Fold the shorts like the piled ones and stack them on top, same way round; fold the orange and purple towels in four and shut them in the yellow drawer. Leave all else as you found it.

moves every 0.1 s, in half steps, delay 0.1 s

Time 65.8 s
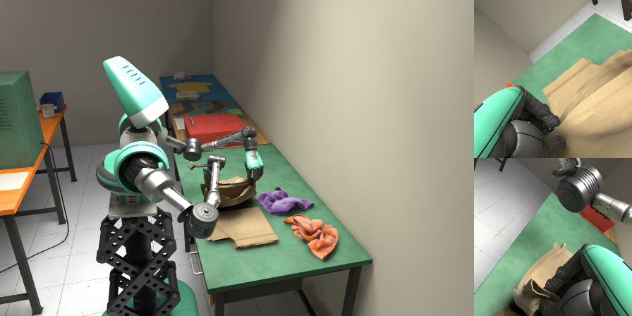C526 R470711618497599512477488597000t515530623i521545624m503546625r487547622l472549610e472682507 L518711629498600507477493597000t517461624i522446626m502448626r487453621l472451609e447694681

R508520465 L510520466e507494493
R510522464 L510522464e507494490
R510524464 L510522464e507490493
R508524465 L508524465e507494490
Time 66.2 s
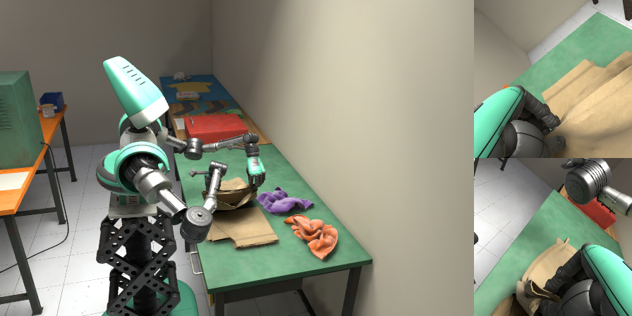C526 R473717609497599512477488597000t515530623i521545624m503546625r487547622l472549610e466681500 L520716621498600507477493597000t517461624i522446626m502448626r487453621l472451609e449692679

R508524468 L508526468
R508526468 L507526469
R507528469 L507526469
R507528472 L508528471
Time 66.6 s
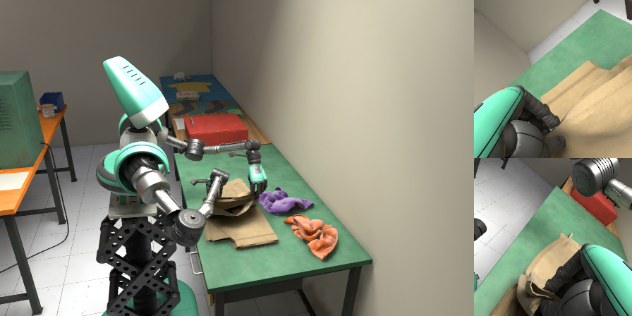C526 R474723603497599512477488597000t515530623i521545624m503546625r487547622l472549610e461679494 L522722614498600507477493597000t517461624i522446626m502448626r487453621l472451609e450693675

R507528472 L507528472
R507530472 L506530475
R506530475 L506530475
R505532476 L506530475
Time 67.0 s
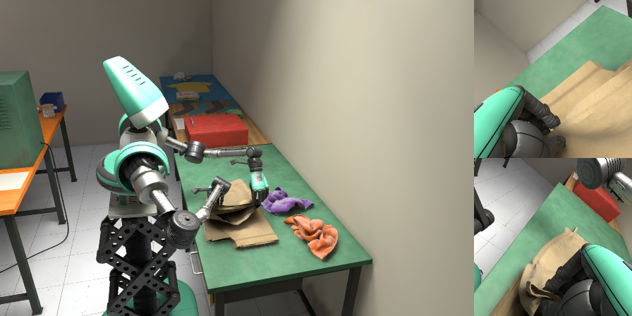C526 R476728598497599512477488596000t515530623i521545624m503546625r487547622l472549610e457678491 L523728609498600507477493597000t517461624i522446626m502448626r487453621l472451609e451694670

R505534476 L505532476
R505534476 L505534479
R505534479 L504534477
R505536479 L505536479
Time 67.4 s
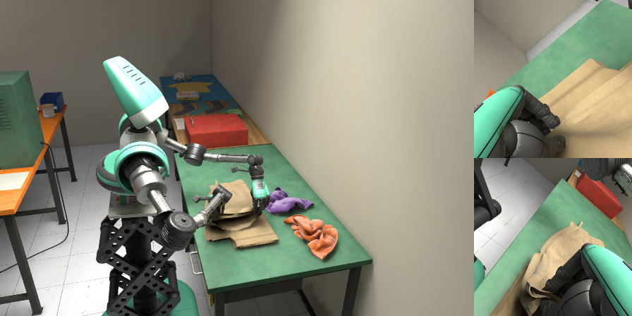C526 R477736593497599512477488596000t515530623i521545624m503546625r487547622l472549610e454678489 L524736604498600507477493597000t517461624i522446626m502448626r487453621l472451609e451695666

R505538479 L505538479
R503538480 L505538482
R503538483 L505536482e502498487
R503530486 L503530486e504494493
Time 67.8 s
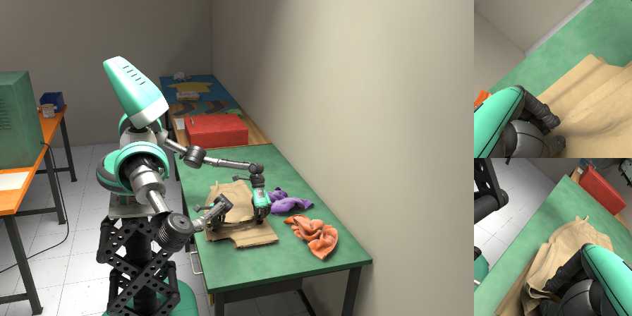C526 R478744589497599512477488596000t515530623i521545624m503546625r487547622l472549610e452679488 L525744600497600507477493597000t517461624i522446626m502448626r487453621l472451609e451696661

R502522490 L503520492e503496497
L500510494e500498500
hold
R500500500
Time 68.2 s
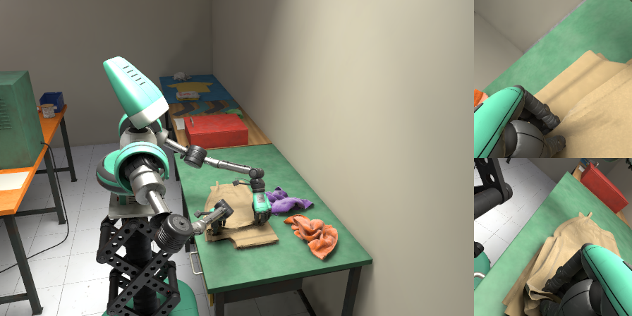C526 R478747588497599512477488596001t515530623i521545624m503546625r487547622l472549610e451679488 L526747599498600507477493597000t517461624i522446626m502448626r487453621l472451609e452695661

hold
Rt504532487i497483491 Lt503465482
R500500497t503523492i499494496m501499497r499508501l499506501 L502500496t501477489i498512494m502503497r499492501l498494501
R502500493t501503499i500515502m501517501r499519501l498518501 L502500493t499503499i499489501m501488500r499480502l498484502
R502502487t500487501i501526502m500529501r499526500l499526500 L503500489t498521501i499483500m501477500r498472500l500472500e506488497
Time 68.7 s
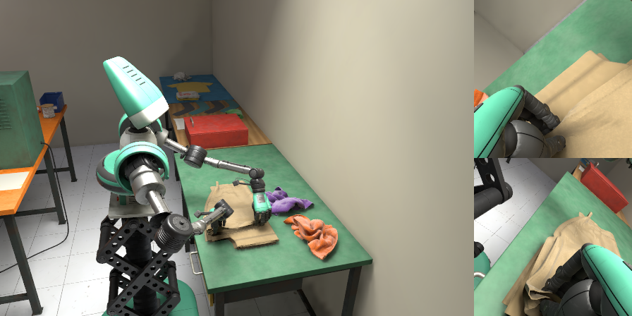C526 R478747587497599512477488596002t515533623i521549625m503550625r487554623l471555611e451679487 L526747598498600507477493597002t516461624i522444626m503444626r487445622l470445610e452695660

R502502484t500482501i500529500m500528501r500519500l501524499 L503500486t498525501i499478499m501479500r500479499e509484497
R503500486m501516499r502509499 L503500486501500499500t499524500i500483499m501485500r501489499e507486493
R503500486t500493500i499509499m501506499r501507499l502507499 L503500486t500509499i500491499m500494499r502495500l502494499e506490492
R503500486t500499500 L503500486t500501500i500498500r501497500e507490490
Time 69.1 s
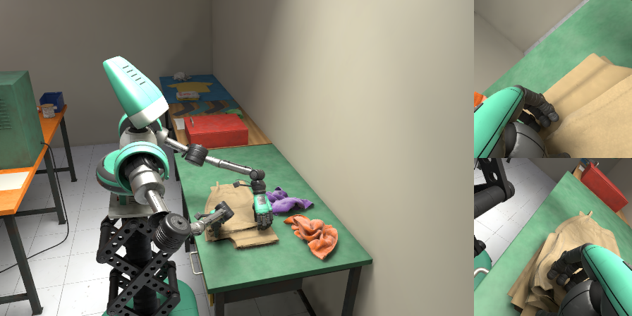C526 R479748584497599512477488596046t515516624i521577625m503577625r488573622l472579610e450677486 L527747595498600507477492597049t515486624i521422625m504422625r487424622l472422609e454692659

R502500484 L503500486e507490490
R502500484 L503498486e507488490
R503500486 L503498486m500501501e506488489
R503500486 L503500486t500499500e506488489
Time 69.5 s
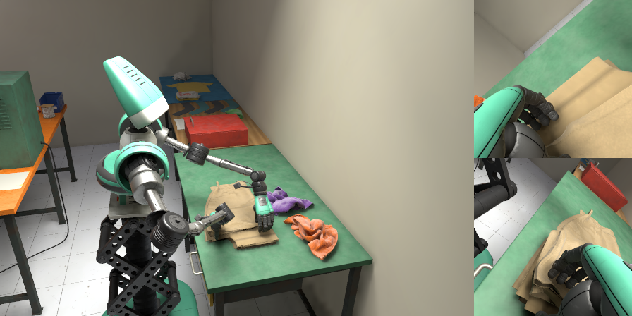C526 R480748581497599512477488596046t515516624i521578625m504577625r487578622l473580609e449676485 L527747592498600507477492597048t515485625i521423626m504422625r487422622l473420609e455689657

R502500484 L502500484e506488489
R502500484 L503500486t500498500e505490487
R503498486 L503500486e505490487
R500500486 L503500486e506488486
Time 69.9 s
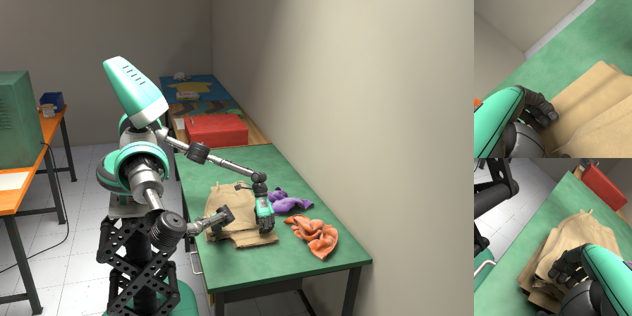C526 R480748577497599512477488596046t515516624i521578625m504578625r487578622l473580609e447674484 L528747589498600507477492597047t515484625i521423626m504423626r487422622l473420609e456687654

R502500484 L505498485e505488485
R502500484 L503500486e505490485
R502500484 L502500484e503490483
R502500484m501499500 L502498484t501498499e503488483
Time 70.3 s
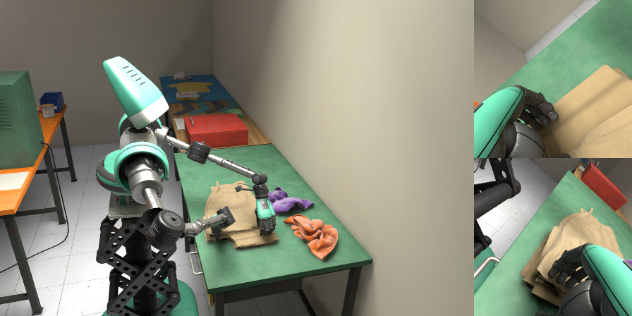C526 R480748574497599512477488596047t515516624i521578625m504578625r487578622l473580609e446672482 L529747586498600507477492597046t515484625i521423626m504423626r487422622l473420609e457684650

R502500484 L503500486e502488482
R500500486 L503500486e503490480
R500498486 L503498486e502490482
R500498489 L503498486t500498500e502490484
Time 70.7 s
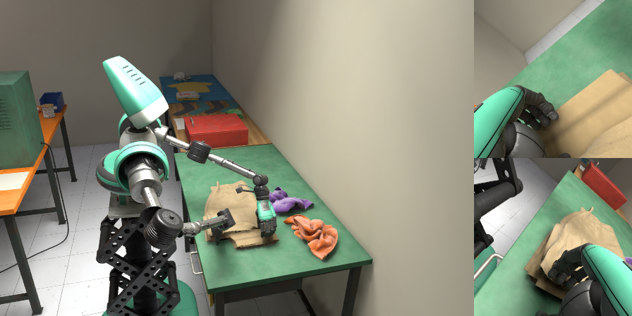C526 R481748571497599512477488596046t515516624i521578625m504577625r487578622l473580609e445670481 L530747583498600507477492597047t515484624i521423626m504423626r487422622l473420609e458682646

R500500492 L503500492e502492487
hold
Lt500497500
Lt500496500
hold
